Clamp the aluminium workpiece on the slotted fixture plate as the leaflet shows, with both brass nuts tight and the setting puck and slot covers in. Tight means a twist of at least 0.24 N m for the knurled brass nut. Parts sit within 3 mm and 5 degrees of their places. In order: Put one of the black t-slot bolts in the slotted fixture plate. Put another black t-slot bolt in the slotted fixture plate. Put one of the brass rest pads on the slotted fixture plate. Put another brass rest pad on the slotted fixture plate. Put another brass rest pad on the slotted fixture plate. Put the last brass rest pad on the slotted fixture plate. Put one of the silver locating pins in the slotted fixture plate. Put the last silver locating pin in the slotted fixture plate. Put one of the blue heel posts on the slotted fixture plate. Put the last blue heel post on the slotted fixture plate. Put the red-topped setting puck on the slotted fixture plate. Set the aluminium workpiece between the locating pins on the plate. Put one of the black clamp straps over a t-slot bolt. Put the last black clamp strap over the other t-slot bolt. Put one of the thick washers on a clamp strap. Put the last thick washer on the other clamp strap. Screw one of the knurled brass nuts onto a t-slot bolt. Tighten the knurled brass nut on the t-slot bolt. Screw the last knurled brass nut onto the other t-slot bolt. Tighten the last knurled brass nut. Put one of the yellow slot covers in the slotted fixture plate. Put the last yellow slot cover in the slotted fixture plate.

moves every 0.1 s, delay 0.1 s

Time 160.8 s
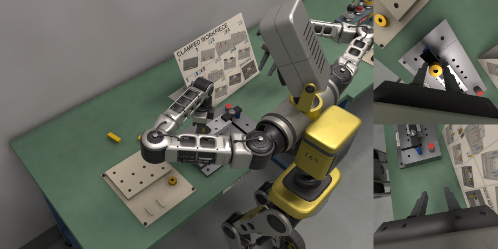C547 R583760567462587467434500575041e674717570 L515770492500600500506500600039e479716430

L500500500500456500500e500496499
L500500500500469500500
L500500500501486500500
hold
L500500500500500500500
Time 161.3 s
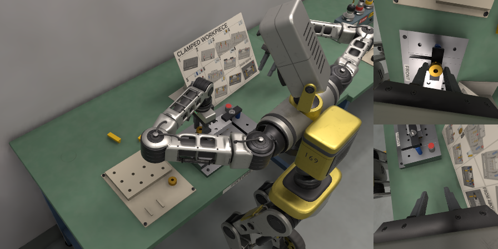C547 R583760567462587467434500575041e674717570 L515770492500600500442500581039e479715430

hold
L500500500500500500486
hold
hold
hold
L500500500500509500500
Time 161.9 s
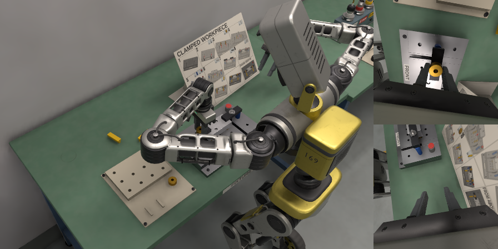C547 R583760567462587467434500575041e674717570 L515770492500600500442500581031e479715429

L500500500500525500494
L500500500500539500500
L500500500500548500500
L500500500500553500500
L500500500500554500500e500500500
